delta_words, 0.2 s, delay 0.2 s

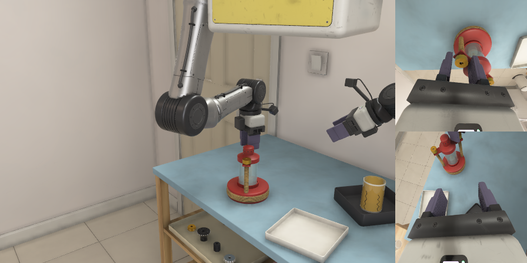R 380 360 1004, -70 58 42, 51 0 86, 66. L 156 446 1141, 0 100 0, 38 0 -92, 35. Base. Camera 598, -1 33 94, 100 3 0

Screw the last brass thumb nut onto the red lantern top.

R right 0 L right 1 up 2 away 1 tipaway 0 B500500500
